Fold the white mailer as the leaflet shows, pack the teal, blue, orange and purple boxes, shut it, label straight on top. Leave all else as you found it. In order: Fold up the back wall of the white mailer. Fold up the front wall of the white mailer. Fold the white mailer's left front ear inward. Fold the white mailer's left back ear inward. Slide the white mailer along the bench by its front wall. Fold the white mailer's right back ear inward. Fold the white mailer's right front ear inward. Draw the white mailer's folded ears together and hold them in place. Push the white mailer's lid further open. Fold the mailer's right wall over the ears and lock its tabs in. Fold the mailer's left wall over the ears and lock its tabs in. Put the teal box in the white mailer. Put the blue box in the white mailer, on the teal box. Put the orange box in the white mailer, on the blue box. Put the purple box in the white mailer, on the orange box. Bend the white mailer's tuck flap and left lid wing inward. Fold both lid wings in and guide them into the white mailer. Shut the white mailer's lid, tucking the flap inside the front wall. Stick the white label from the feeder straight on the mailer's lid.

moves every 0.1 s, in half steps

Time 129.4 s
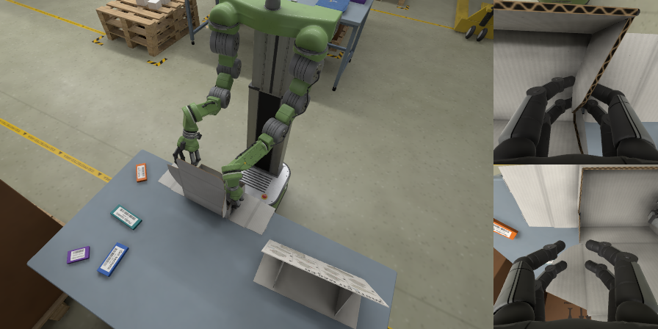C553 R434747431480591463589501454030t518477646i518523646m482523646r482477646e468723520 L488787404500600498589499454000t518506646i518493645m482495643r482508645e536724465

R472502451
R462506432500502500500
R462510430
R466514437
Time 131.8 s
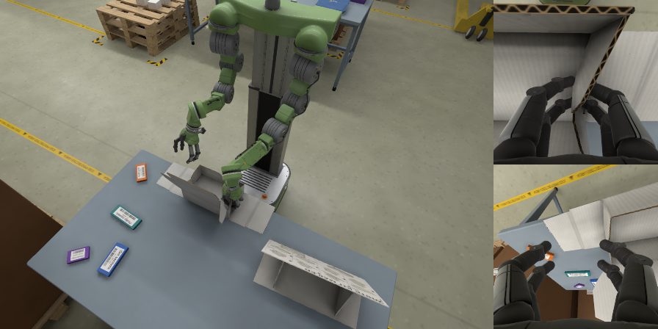C553 R429755455467592478570508429074t518455647i518545646m482545647r482455647e473726533 L488787404500600498589500454000t518506645i518493645m482495643r482509645e536724464

R491532600512532505500
R493526578510524503500
R497514536506512503500
hold
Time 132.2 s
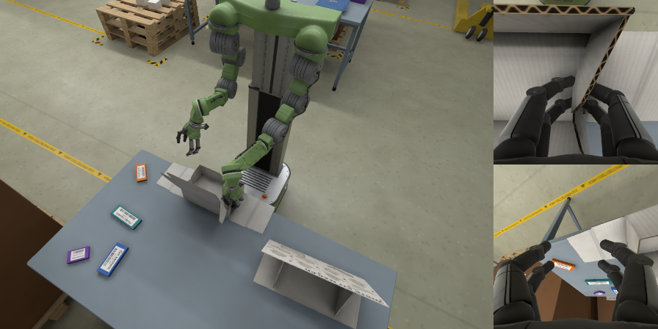C553 R428759468462592486560513421074t518455647i518545646m482545647r482455647e476727544 L488787404499600498589500454000t518506645i518493645m482495643r482509645e536724464

hold
hold
hold
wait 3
L507528509
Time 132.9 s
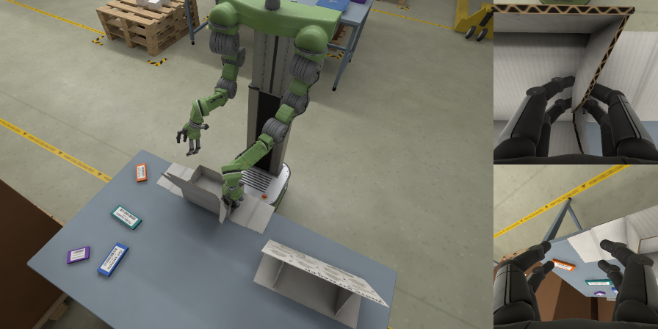C553 R428759468462592487560514421075t518455647i518545646m482545647r482455647e476727544 L488787404500600498589500454000t518506645i518493645m482495643r482509645e536724465

L507520509
L507512509504502498500
R502500500 L507506509
L507504511502502498500
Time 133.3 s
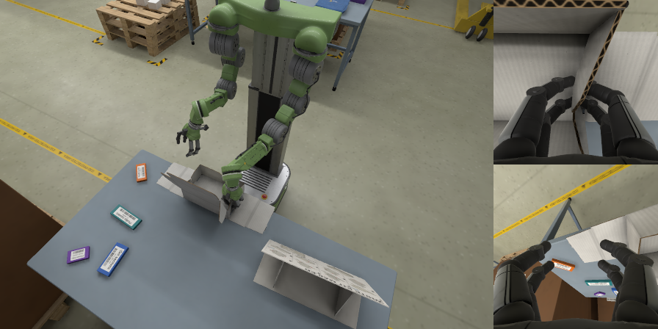C553 R427759467462592487560514421075t518455647i518545646m482545647r482455647e476727544 L488786404500600500589500454000t518506646i518493645m482495644r482509646e537724465

L507502513502504498500
L507502513
L505504510500504500500
L503506506
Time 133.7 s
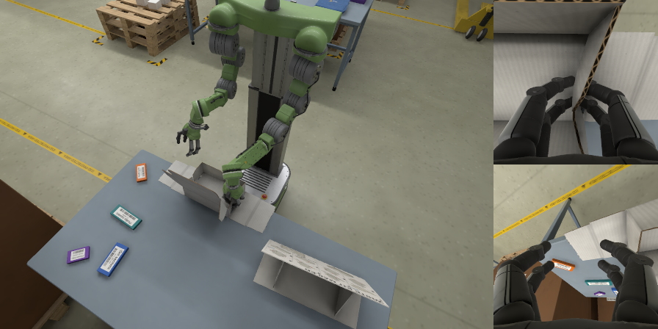C553 R428759468462592487560514421075t518455647i518545646m482545647r482455647e476727544 L489786406501600500588499452000t518506646i518493645m482495644r482508646e537724466

L504510504
L504516504
L504522504
L504530504
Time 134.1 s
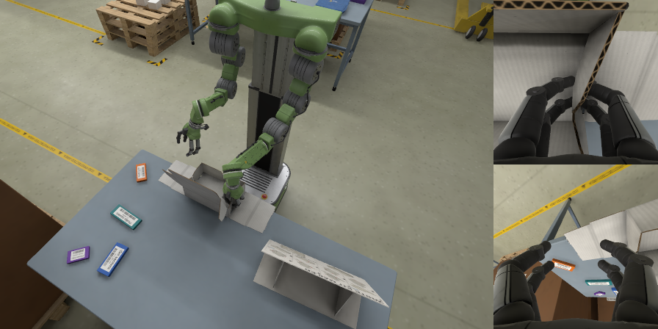C553 R428759468462592487560514421075t518455647i518545646m482545647r482455647e476727544 L489787406500600499588499452000t518506646i518493645m482495644r482508645e537725466

L504536504
L504536504
hold
hold
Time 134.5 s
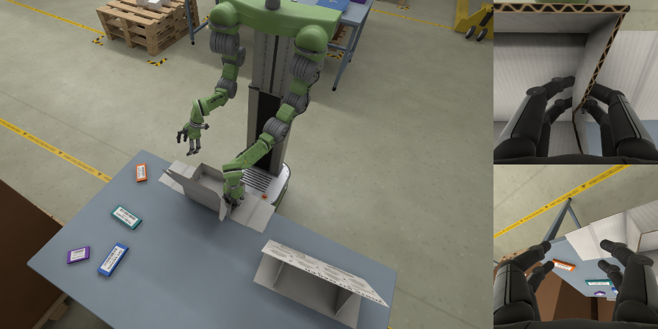C553 R428759468462592487560514421075t518455647i518545646m482545647r482455647e476727544 L489787406500600498587499452000t518506645i518493645m482495644r482508645e537725466

R492538519495506506500
R484572547491514513500
R481586559488516517500
R481586557488514517500
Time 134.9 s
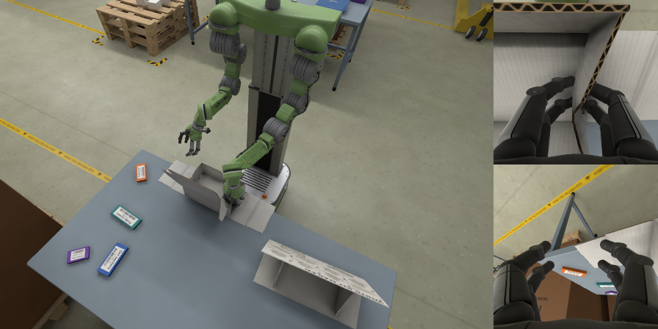C553 R425773478453587485551513415075t518455647i518545646m482545647r482455647e481730556 L489787406500600498587499452000t518506645i518493645m482494644r482508645e537725466

R482588549491512515500
R485590537491510513500
R486590519493508511500
R488586503
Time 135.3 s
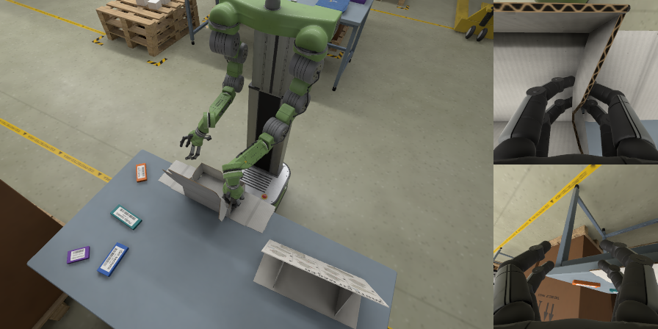C553 R421792485444582484544512411075t518455647i518545646m482545647r482455647e485733566 L489787406500600498587499452000t518506645i518493645m482494644r482508645e537725466

R485568483498502504500
R485548471
R481520464500500500500
R479494464
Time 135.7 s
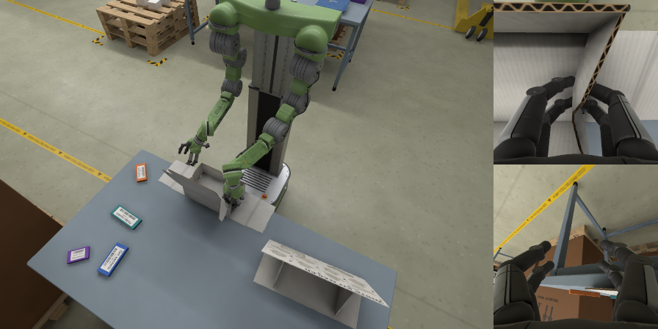C553 R417799480443581483543512410075t518455647i518545646m482545647r482455647e483736560 L489787406500600498587499452000t518506645i518493645m482494644r482508645e537725466

R482472472502498498500
R490458481
R495442486502496498500
R501434488502494496500 L505536507
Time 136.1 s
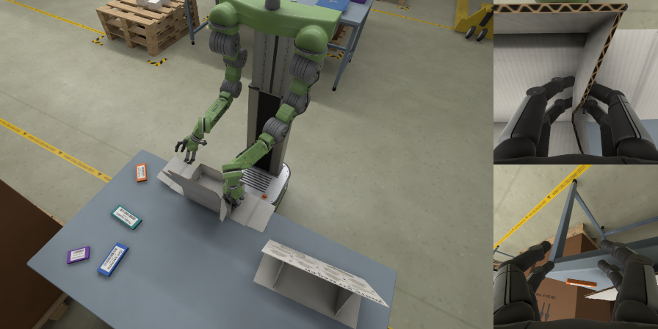C553 R416791477445582483545512412075t518455647i518545646m482545647r482455647e482735557 L489787406500600498588499452000t518506645i518493645m482494644r482508645e537725466

R505430486503490494500m500501499
R510430483505486492500
R510432475507482491500m500502499
R509434465507478489500m500503500
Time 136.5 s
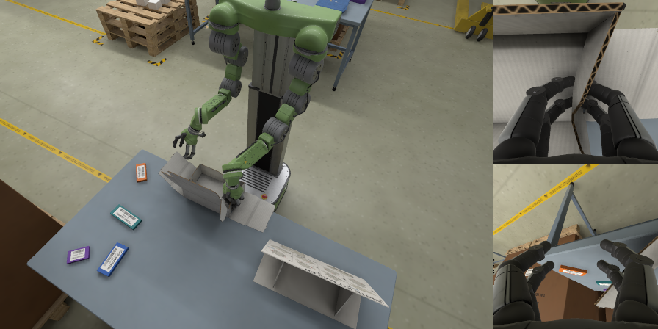C553 R418776475451585480555513417075t518455647i518545646m482543646r482455647e482733555 L489787406500600498588499452000t518506645i518493645m482495644r482508645e537725466

R508438455507476487500m500504500
R507440448507474487500t500503500i500497500m500498500r500502500
R505452446505472484500t500508500i500491500m500491500r500508500
R505464446504472480500t500512500i500488500m500488500r500512500
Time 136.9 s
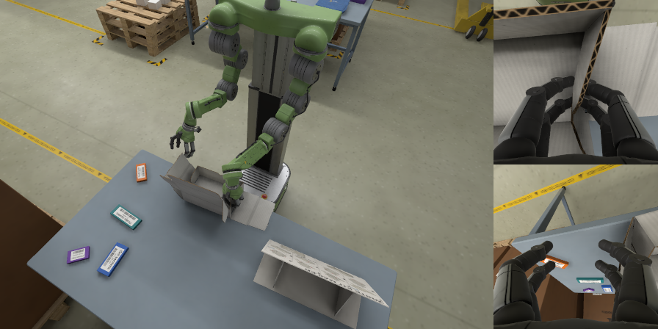C553 R420764464466591475573509432065t518460647i518541646m482538646r482459647e477730545 L488787406500600498588499452000t518505645i518492645m482495644r482508645e537725466

R507478448504472478500t500512500i500488500m500495500r500512500
R506490450502472478500t500505500i500495500m500495500r500505500
R506500452502474476500t500503500i500496500m500498500r500505500
R508504455502476474500t500504499i500494499m500492499r500507499
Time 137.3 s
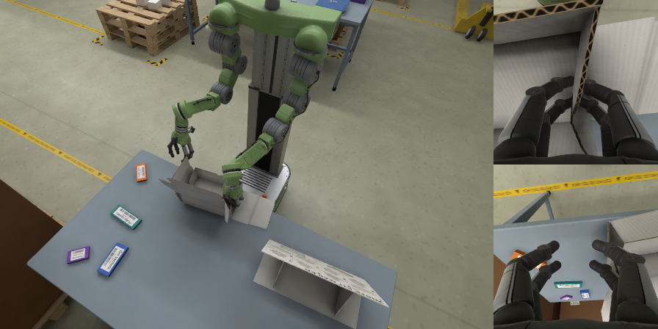C553 R422763454487595472586497449048t518468647i518532646m482530646r482468647e470727534 L488787405499600498588500453000t518505645i518492645m482495644r482509645e537725466

R510508457501480472500t500511498i500485497m500486497r500515497
R512514459501484470500t500501500i500499500m500502500r500501500
R513520463503488466500t500497501m500507501r500496501
R513518467501492468500m500512502
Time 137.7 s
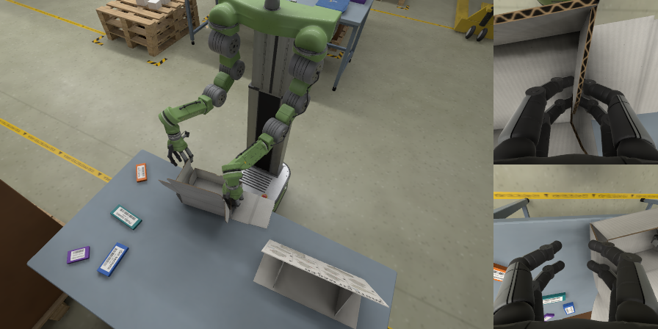C553 R425766446513595473588477459042t518471646i518528646m482527646r482472647e462723524 L488787405499600498588500453000t518505645i518492645m482495644r482509645e537725466

R508510479500496480500m500508501
R505504492m500507501r500499500
L511536511
hold
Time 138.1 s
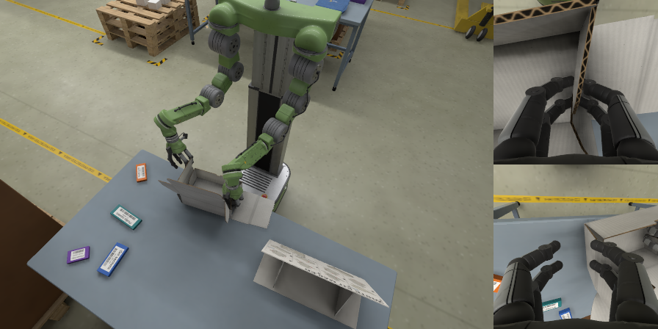C553 R425767445519594473587471460045t518470647i518530646m482531647r482470647e459722522 L488787405499600498588500453000t518505645i518492645m482495644r482509645e537725466

R503500492500500500500 Lt500483491i500526486m500524488r500472486
R502496474501494494500i500501501 Lt500474483i500538474m500535476r500460473
R502490452501486488500 Lt500472481i500541470m500538472r500457469
R501486440501484486500 Lt500472481
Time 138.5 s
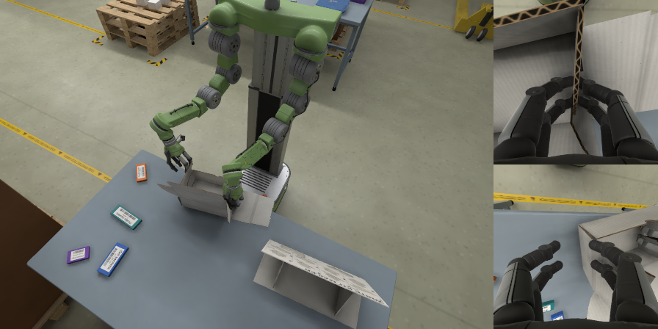C553 R426766439527593475588466467041t518470647i518527647m482534647r482470647e456720517 L488787405499600498588500453000t518504645i518492645m482495644r482509645e537725466

R503486440501484488500m500502500
R511490447503488492500m500498500 Li500541470
R522494454502492496500i500506501m500497500
R533502463502494502500i500508501 L509534513
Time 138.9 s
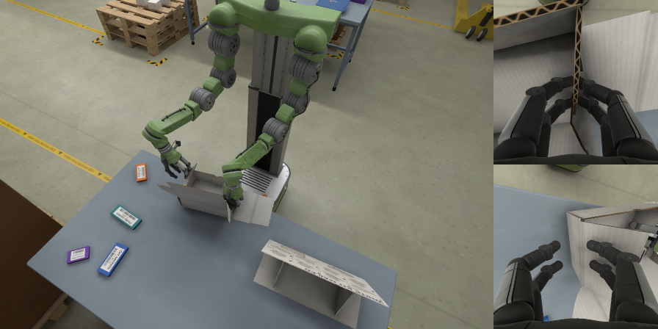C553 R428763429534592479588461474039t518470647i518524646m482530647r482470647e450713505 L488787405499600498588499453000t518504645i518492645m482495644r482509645e537725466

R541512470503498506500i500510501 L509532513
R542524476505502510500i500512502 L509526513
R538534481505502516500t500498500i500515503m500503500r500498500 L509520513
R527540488506502525500i500515503 L509512513
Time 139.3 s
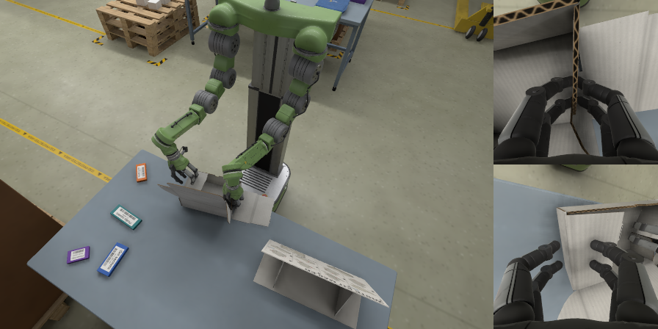C553 R435768424526595483592470473048t518469647i518533646m482531647r482469647e454715503 L488787405500600498588499453000t518504645i518492645m482495644r482509645e537725466

R516540495509504529500t500499500i500511502 L507506513
R510540501511504533500 L507500511
R504538500511504535500t500503500i500500499r500503500 L505496509
R500538500509502529500t500505500i500491499m500500501r500505500 L501494506m500539471
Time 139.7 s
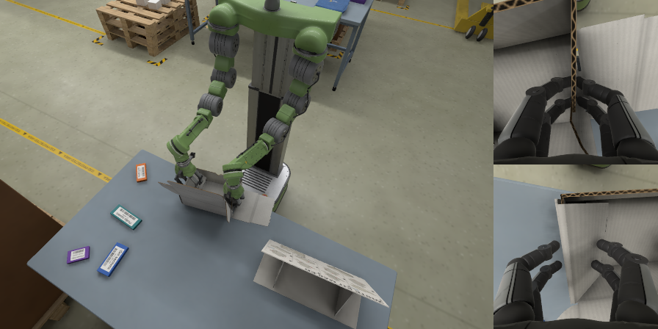C553 R436776423504599491595494470054t518469647i518540647m482534646r482469647e460718502 L489786406501600500588499453000t518504645i518492645m482495644r482508646e538724467

R498538498508502519500t500505500i500496499m500500501r500505500 L500494504
R498538498507502509500t500505500i500495500m500499500r500506500
R498532498506500503500t500505500i500501500m500499500r500506500 L500498502
R500522500504500500500t500505500r500505500
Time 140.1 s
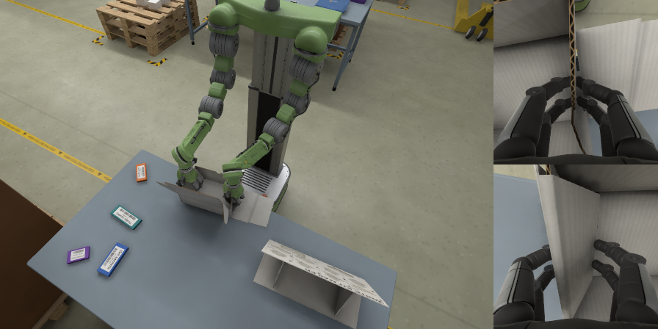C553 R435783423498600496595500469044t518476647i518536647m482534647r482476647e461719499 L489785406501600500588499452000t518504645i518492645m482495644r482508646e538724467

R500512500502500500500t500505500r500506500
Rt500506498i500490498m500490498r500509497
R500500502t500518493i500470492m500470491r500526489
Rt500528486i500455482m500455480r500540477
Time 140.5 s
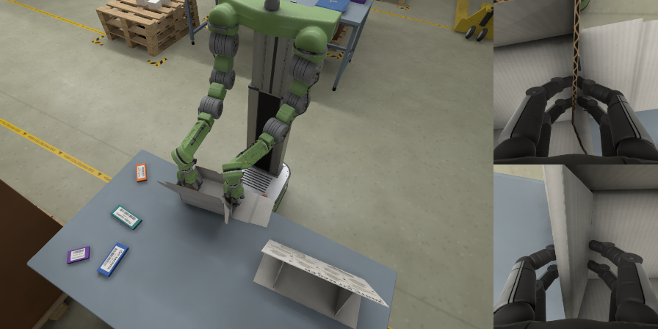C553 R434784423498600497595501469022t518484644i518522644m482521644r482484644e461719498 L489785406501600500588499452000t518504645i518492645m482495644r482508646e538724467

Rt500528484i500461481m500459479r500540474
R502496500t500523487i500472487m500470485r500536478
R502494500t500523488i500477488m500474487r500534479 Lr500456467
R502494500
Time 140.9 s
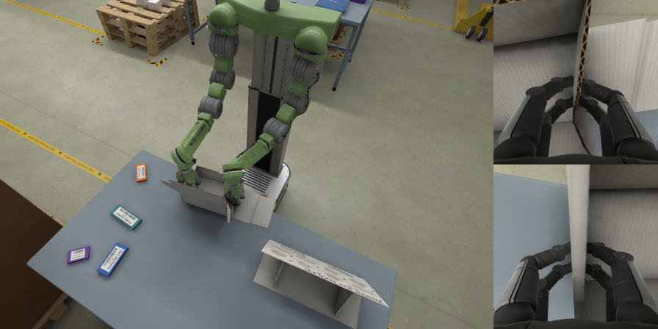C553 R434784423498600497595501469003t519492641i518511641m482511641r482492642e460719498 L490785406501600500588499452000t518504645i518492645m482496644r482509646e538724467

R502494500t500522489i500476488r500534479
Ri500475487m500472485
R502496500
R502496500
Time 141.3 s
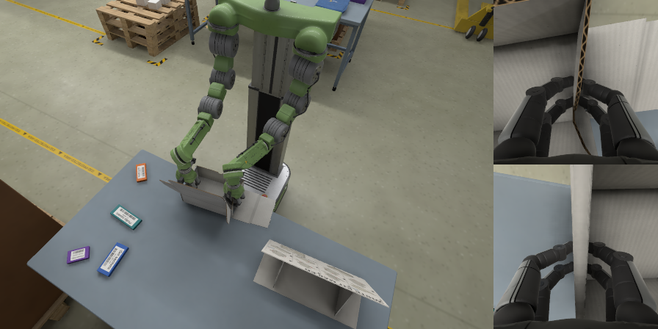C553 R433784423498600497595501469003t519493643i518512642m482512642r482493643e460719498 L490785406501600500588499452000t518504645i518492645m482496644r482509646e538724467

hold
Rt500521487i500474486m500471484r500533477
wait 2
Rt500516491i500481491m500478489r500527483 Lt500477486i500535478m500532478r500462474
R504498498t500512494i500487495m500484493r500522488 Lt500481489i500530483m500527483r500467479
R504502498t500509496i500491497m500488496r500518491 Lt500484491i500526486m500524486r500471483
R504504500t500507496i500494498m500491497r500515492 Lt500485492i500523488m500521488r500473485
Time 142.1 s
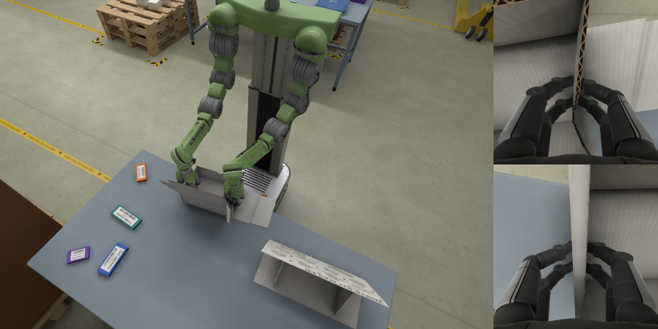C553 R433784423498600497595501469005t519493643i518513643m482512643r482493643e460719498 L490785406501600500588499452000t518505645i518492646m482495645r482509646e538724467

R504506500t500507497i500496499m500493498r500513493 L498500504t500487494i500521490m500519490r500475487
R504508500t500506497i500497499m500495498r500512494 Lt500488494i500519491m500517491r500477488
R506508501t500505498i500498500m500496499 L498500502i501518492m500516492r500478489
R506510501500500498500i500499500m500496499r500511495 L498502502t500489495i501517492
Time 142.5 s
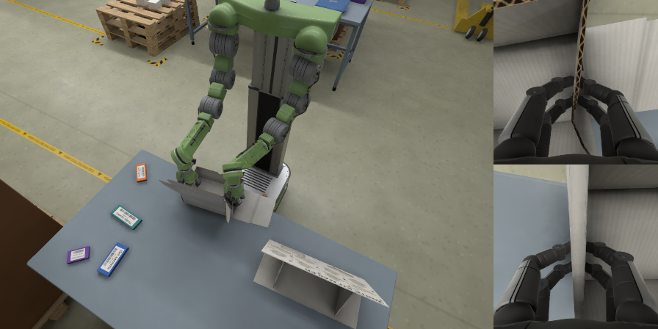C553 R433785423498600496595501469006t519492643i518514643m482513643r482492643e460720498 L490785406501600500588499452000t518505646i518492646m482495645r482510647e538724467

Rt500504498m500497499r500510495 Li501516492m501515492r501479489
R506510503i500499500r500509496 Lr501479490
Ri500499500 Li501515493m501515493r501480490
Li501515493m501514493r501480490
Rt500504498i500496499m500494498r500510496 Lt499488493i501518491m501517491r501477488
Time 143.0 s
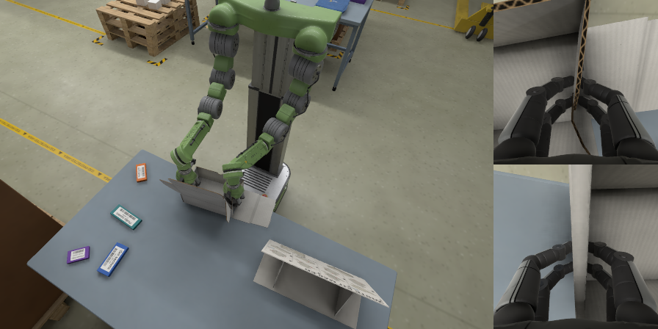C553 R433786423499600496595500469006t519493643i518515644m482514643r482493643e460719498 L489786407501600500588499452000t518506646i518492646m482495645r482510647e538724467

R508510501502500502500t500506497i500494497m500492497r500512494 Lt499486493i501520490m501519490r501475487
R508512501503500506500i500493497m500491497r500513494 Li501520489m501520489r501475486
R508512501503500508500 Lt500486493i501521489m501520489r501474486
R508514501503500508500 Lm501520489r501474486
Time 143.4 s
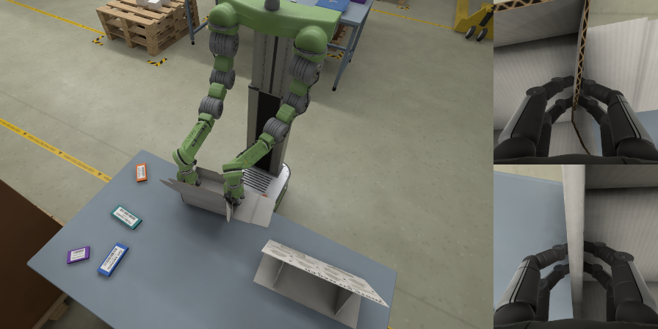C553 R433786423494600498595505469005t519493642i518514643m482513643r482493642e461720498 L490786407501600500588499452000t518505646i518492646m482495645r482510647e538724466

R508516501503500508500
R508518501503500508500 L498502502
R508518501503500506500i500491497m500490497 L498504502
R508520501505500507500
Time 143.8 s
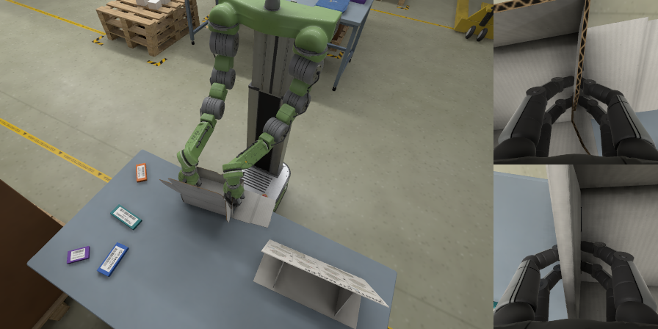C553 R433786423488599499594511469005t519493643i518513642m482513643r482493642e463720497 L490786407501600500588499452000t518505646i518492646m482495645r482510647e538724466

hold
hold
hold
R506510503498500496500t500504499i500496499m500496499r500507498
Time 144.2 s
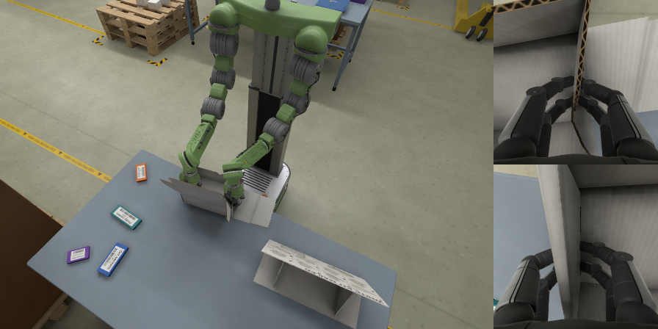C553 R434787423486599501594514469005t519492643i518512642m482512642r482492643e463720496 L490786407501600500588499452000t518505646i518492646m482495645r482509647e538724466

R504502504497500490500t500501500i500500501m500500501r500501500
R504496504497500488500t500499500i500501500m500501500r500499500
R502488502497498488500i500502500m500502500
R502476502497498490500t500498499i500502499m500502499r500499499 Li501520490m501520489r501474486
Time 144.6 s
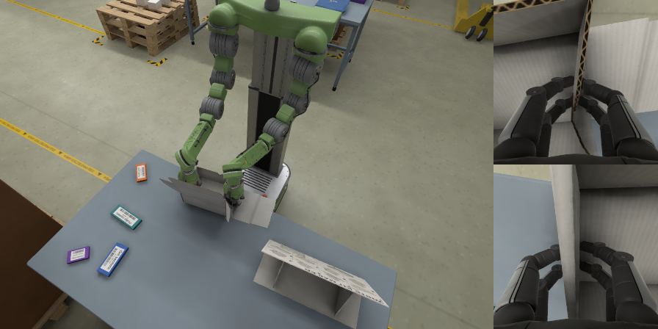C553 R434786423494600498595506469009t519489644i518514643m482513643r482488644e462720498 L489786406501600500588499452000t518505646i518492646m482495645r482509647e538724467

R502462502497500492500i500503500m500503500r500499499e492494501
R502444502495500493500t500490501i500508502m500508502r500491501e496494504
R502428500494500497500t500492503i500505504m500505504r500493503
R502424500496500500500i500502504m500502504
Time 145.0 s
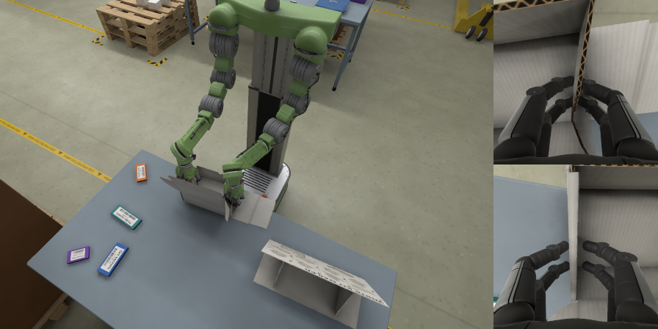C553 R434776423498600495595500469019t519483644i518518643m482518644r482483644e461718500 L489786406501600500588499452000t518505646i518492646m482495645r482509646e538724467

R504432502496500500500t500496502i500500503r500496502
R502450502i500497501m500496501
R500470502i500495500m500495500
R498488502504500498500i500494500m500494500
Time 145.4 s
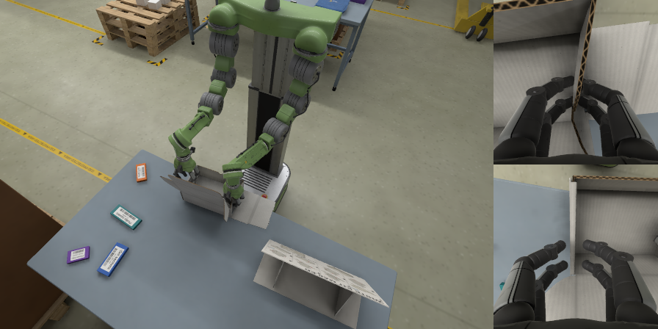C553 R435763423498600492595500469024t519478647i518518647m482517647r482479647e461715500 L489786406501600500588499452000t518505646i518492646m482495645r482509646e538724467

Ri500495500m500494500
Ri500495500m500494500
R500498502502500500500i500494500m500494500
R500498502504500500500i500494500m500494500
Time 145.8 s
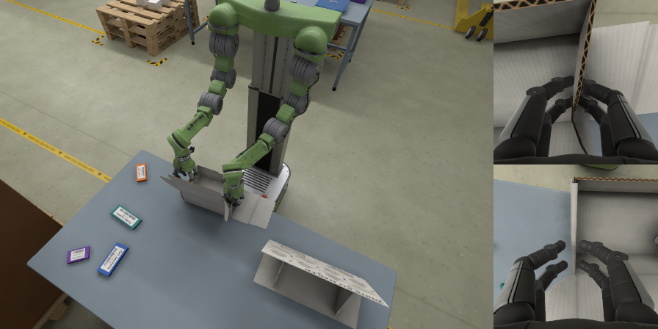C553 R434763423498600494595500469018t519478647i518512647m482510647r482478647e461713499 L489786406501600500588499452000t518505646i518492646m482495645r482509646e538724467

R500500500i500494500m500494500
R500502500502500498500i500494500
R500500502502500498500t500513496i500483492m500483491r500519494
Rt500502500i500498500m500499500r500503500
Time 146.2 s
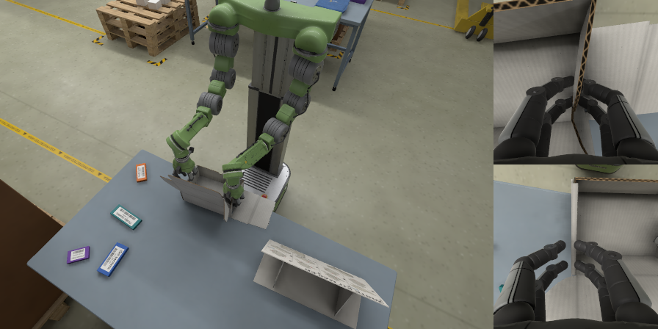C553 R434763423499600497595500469007t519480646i518503646m482502646r482481646e460712498 L489786406501600500588499452000t518505646i518492646m482495645r482509646e538724467

Rt500504501i500501501m500502501r500504501
Rt500501502r500502502
Rt500504500
Rt500506500r500506500
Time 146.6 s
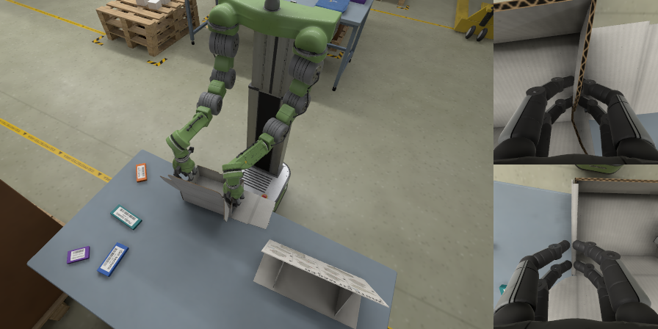C553 R434763423499600497595500469003t519485647i518503647m482503647r482486647e460712497 L489786406501600500588499452000t518505646i518492646m482495645r482509646e538724467

Rt500506500r500506500
Rt500505500r500506500
R501496506t500506500r500507500
Rt500506500r500506499
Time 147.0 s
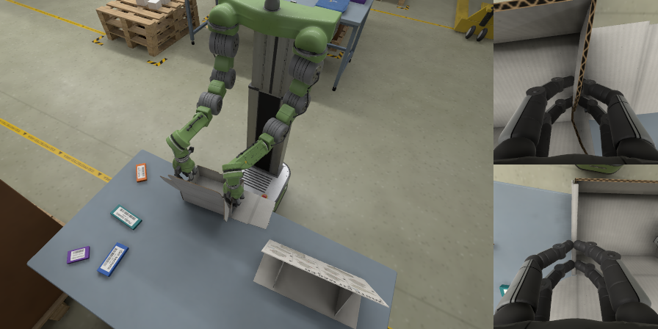C553 R434763423499600497595500469000t519491647i518505647m482505647r482491648e460712498 L489786406501600500588499452000t518505646i518492646m482495645r482509646e538724467

Rt500506497i500492496m500491496r500510495
Rt500509496i500488494m500487494r500514493
Rt500504498i500494497m500494497r500507497
R502502504i500494497m500494497r500507497
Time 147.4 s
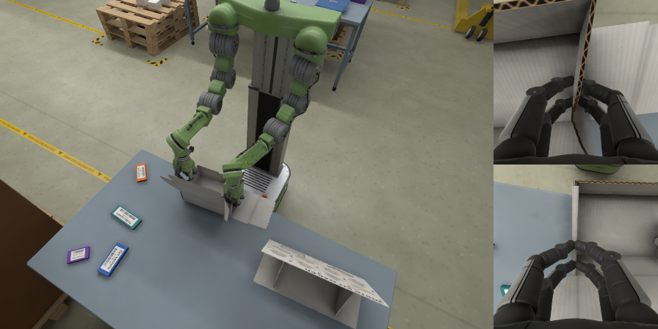C553 R434763424499600497595500469000t519493647i518505647m482505647r482493647e460712498 L489786406501600500588499452000t518505646i518492646m482495645r482509646e538724467

R503506510500504500500i500495497
R504512518500506500500t500504498
R506514521500506500500t500503498m500494497r500507497
R505514516500506500500
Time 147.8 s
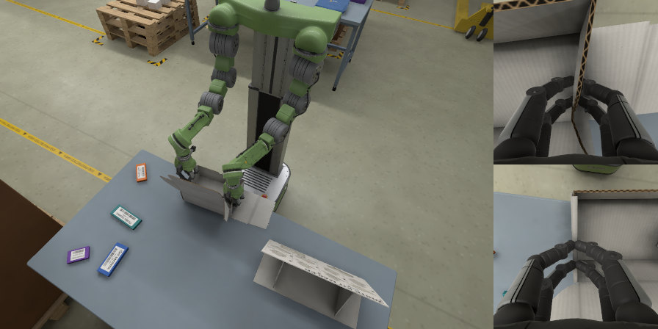C553 R435766427499600496594500465000t519493647i518505646m482506647r482493647e461714501 L489786406501600500588499452000t518505646i518492646m482495645r482509646e538724467

R503512508i500495498r500506497
R501512506i500492498m500492497
R502514504t500506497i500488496m500488495r500510495
R502518504i500488496
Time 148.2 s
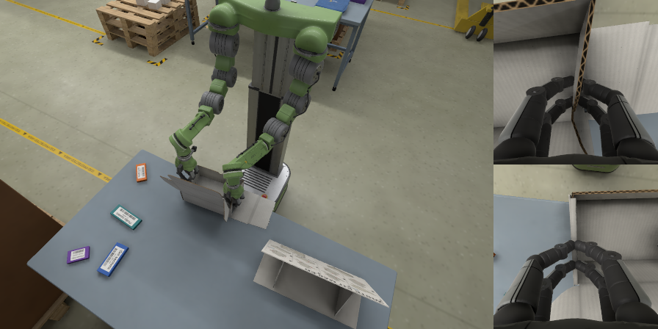C553 R435766427499600496593500464000t519493646i518504646m482504647r482493647e461715502 L489786407501600500588499452000t518505646i518492646m482495645r482509646e538724466

R500520504t500507497i500487495m500487495r500513495
Rt500508497i500486494m500486494r500514494
R499518506t500510496i500484493m500484493r500516493
R499512506i500483493m500483492r500517493
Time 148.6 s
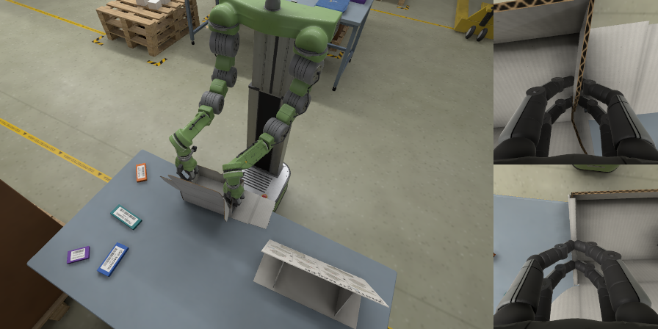C553 R435766427499600496593500464000t519493646i518504646m482504647r482493647e461715502 L489786407501600500588499452000t518505646i518492646m482495645r482509646e538724466

R500496504t500511495i500481492m500482491r500519492
R500484504502500500500t500512495i500480491m500480490r500520491
R500482504t500513494i500479489m500479489r500521489 L502502502
Rt500513494i500483490m500483490r500520490 Lm500521488
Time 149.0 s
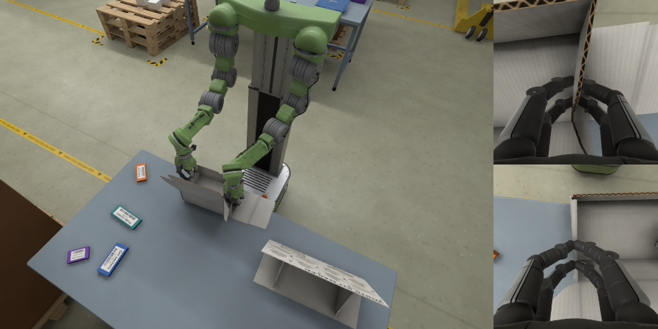C553 R435764428499600497593500464000t519492647i518503647m482504647r482493647e461714502 L489786406501600500588499452000t518505646i518492646m482495645r482509646e538724467

Rt500514493i500482489m500482489r500521489
Rt500515493i500481489m500481489r500522489
R506498499t500514493i500482489m500481489
R519496490498500502500t500504496i500494494m500493494r500509494
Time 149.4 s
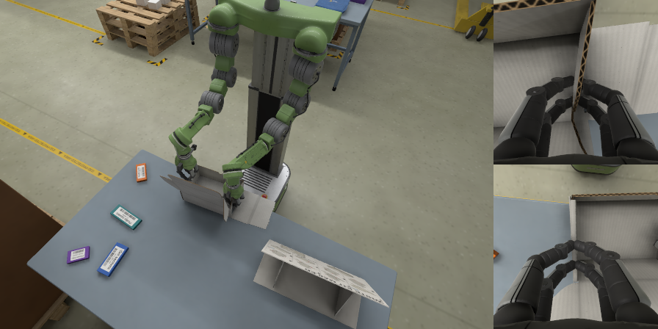C553 R436764427499600497593500464000t519493647i518503647m482504647r482494647e462714502 L489786406501600500588499452000t518505646i518492646m482495645r482509646e538724467

R532494479494500501500t500487500i500514499m500514499r500488499
R538494475492500501500t500477500i500527500m500527500r500475500
R538494477494500503500t500477501i500527501m500526501r500475501
R538494477494500503500i500519501
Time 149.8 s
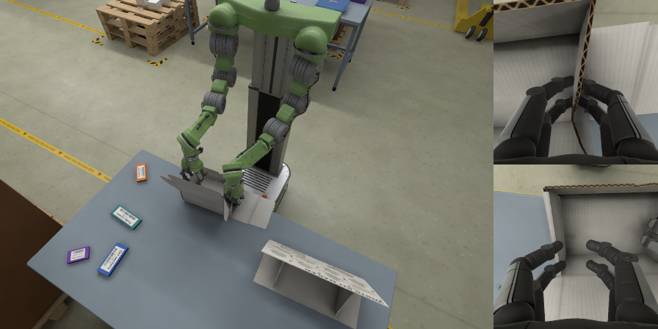C553 R444763422496600492593501464040t519471646i518527646m482528647r482473647e465714501 L489786406501600500588499452000t518505646i518492646m482495645r482509646e538724467

R534496477492500501500
R530510479494500501500
R526528484496500502500
R517552491496500502500
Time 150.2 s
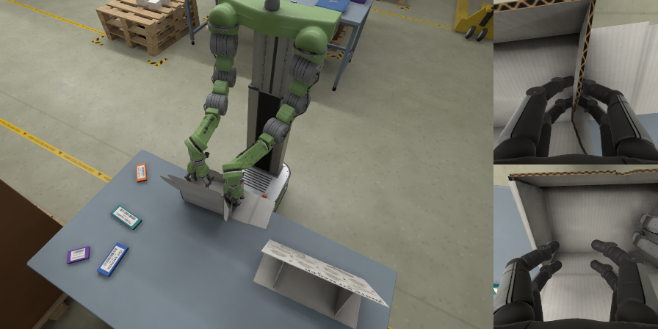C553 R450767417495599488593500464048t519468646i518532646m482532646r482468647e467715499 L489786406501600500588499452000t518505646i518492646m482495645r482509646e538724467

R510566497
R504572500
R502568502
R500556502
